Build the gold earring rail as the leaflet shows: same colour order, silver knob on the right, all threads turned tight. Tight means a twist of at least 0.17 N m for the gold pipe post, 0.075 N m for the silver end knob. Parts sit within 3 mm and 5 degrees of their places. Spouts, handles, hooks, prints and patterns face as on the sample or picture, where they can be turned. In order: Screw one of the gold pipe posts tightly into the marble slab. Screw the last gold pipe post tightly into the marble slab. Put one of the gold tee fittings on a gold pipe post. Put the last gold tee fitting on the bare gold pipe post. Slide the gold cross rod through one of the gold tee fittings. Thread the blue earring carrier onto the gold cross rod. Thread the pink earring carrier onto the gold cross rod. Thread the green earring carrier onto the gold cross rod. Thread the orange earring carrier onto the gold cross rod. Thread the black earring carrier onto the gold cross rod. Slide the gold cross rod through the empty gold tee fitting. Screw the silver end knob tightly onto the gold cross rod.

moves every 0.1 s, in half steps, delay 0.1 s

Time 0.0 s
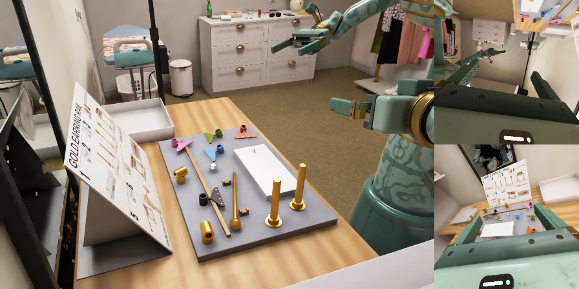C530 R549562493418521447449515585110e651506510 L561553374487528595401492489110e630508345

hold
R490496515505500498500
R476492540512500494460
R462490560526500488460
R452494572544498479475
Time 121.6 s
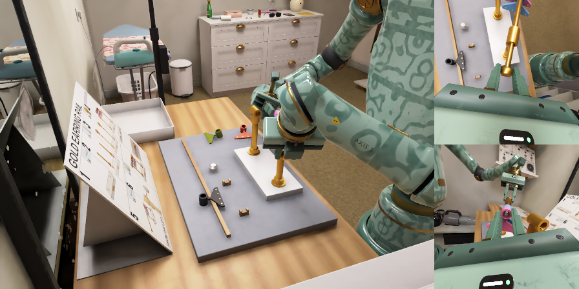C530 R539593446502481402409458506020e600577527 L536594399504582557600500493024e592567328

hold
hold
hold
hold
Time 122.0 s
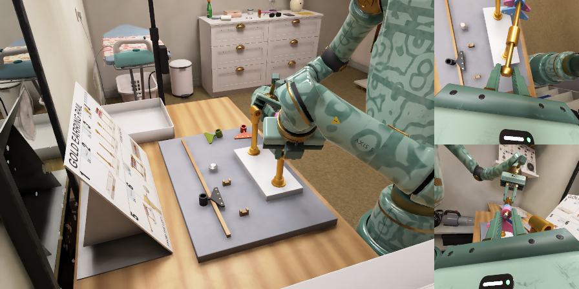C530 R539593444502482402409458506020e600578526 L536594399504582557600500493024e592567328

R500500500500500500511
hold
R502500505
R501504525
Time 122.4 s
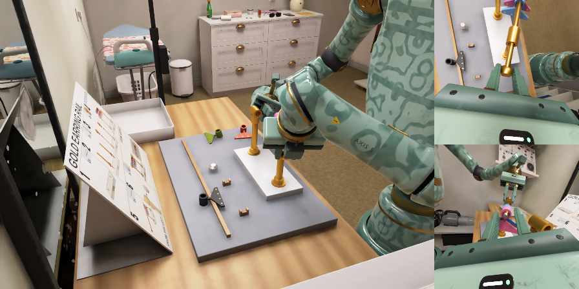C530 R539593444502482402409458506031e600578526 L536594399504582557600500493024e592567328

R500508547
R495512560504500497500
R488514565511500490500
R470520563538502467500
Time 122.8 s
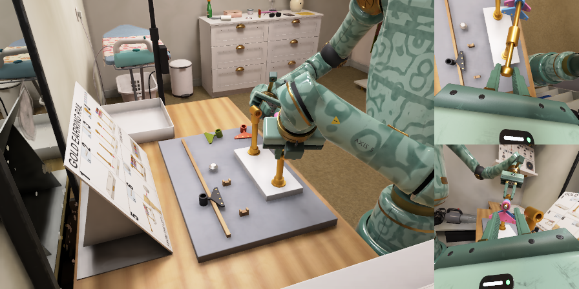C530 R538595454501484401409459506031e600576529 L536594399504582557600500493024e592567328

R454526558562506445512
R442528552574516434500
R438528550578528431500
R435526551579538434500
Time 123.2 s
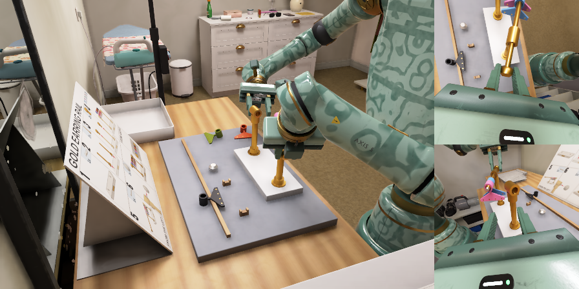C530 R528601466496529404400496503043e593559542 L536594399504582557600500493024e592567328

R437524547576544439500
R440520546570548452500
R445516549563550462500
R448518548560556467500
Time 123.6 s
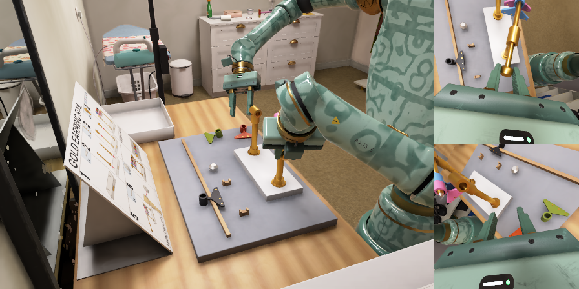C530 R515606476492576435411524540043e575532547 L536594399504582557600500493024e592567328

R445522549565564471500
R444526546564562478500
R453534533549548486500
R469534518529530494500
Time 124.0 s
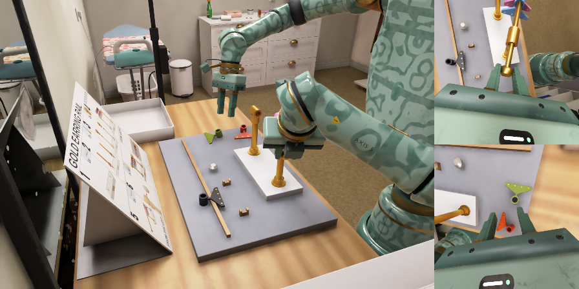C530 R503611485489597478441512580043e568541541 L536594399504582557600500493024e592567328

R488520507512514497500
hold
hold
hold
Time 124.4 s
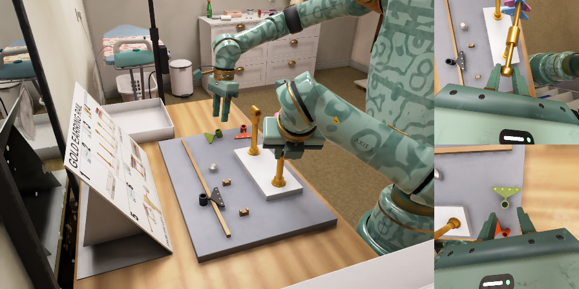C530 R500614487489599487449506586043e564547536 L536594399504582557600500493024e592567328

hold
R500516496
R500532491497500501500
R498544490
R497546492
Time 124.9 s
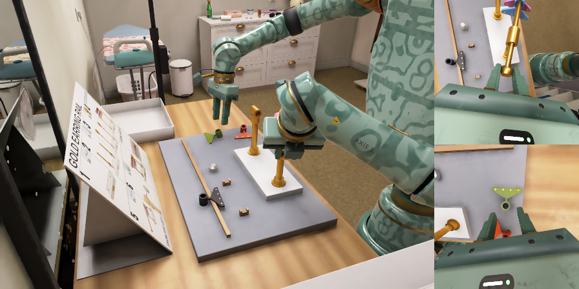C530 R500618486489598486449506586043e564549535 L536594399504582557600500493024e592567328

R496540494
R498530495
R499516497
hold
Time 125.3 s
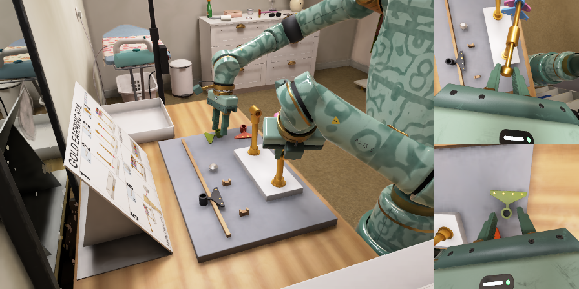C530 R499626485489598486449507586043e563554532 L536594399504582557600500493024e592567328

hold
R500498500500500500472
hold
hold
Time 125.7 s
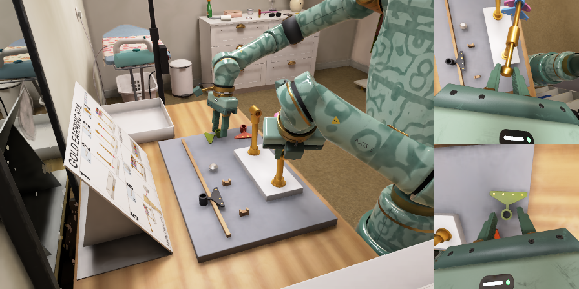C530 R499627485489598486449506586043e563555532 L536594399504582557600500493024e592567328

hold
hold
R502500501500500500494
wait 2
R503476499
R506454496498506499500
R521440488484528497500
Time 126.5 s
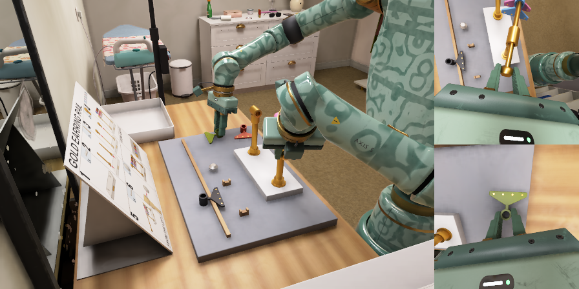C530 R499625485489598486449507586020e563554532 L536594399504582557600500493024e592567328

R542442478466552492500
R554446471451570485500e560468547
R560454467443578479500e562460546
R559462466442578472500e559460539
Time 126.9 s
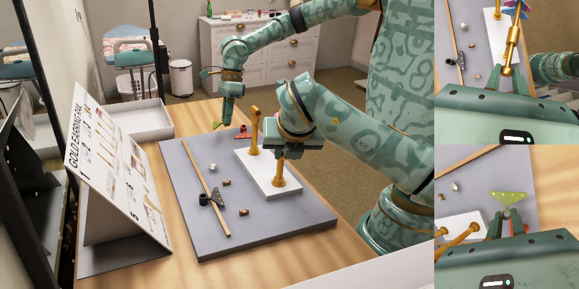C530 R507613481487594470480528594020e571547540 L536594399505582557600500493024e592567328

R558464463443572466500e564484529
R558464463442568459500e582526515
R561464465440568453500
R565462467438566445500
